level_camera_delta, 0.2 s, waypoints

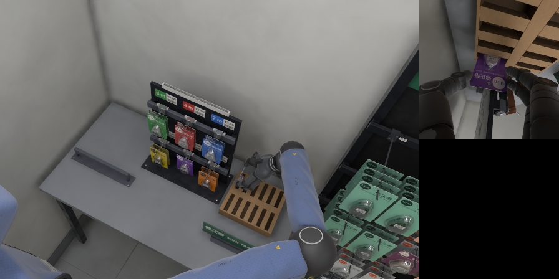R 256 1420 812, -48 84 23, -31 8 -95, 71, tips 0 -47 175, 15 44 178, -15 48 178. Base. Camera 1533, 6 82 56, 100 -8 0

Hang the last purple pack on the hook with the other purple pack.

R500500500500500500485t500503499i500499500m500494500 B500500500
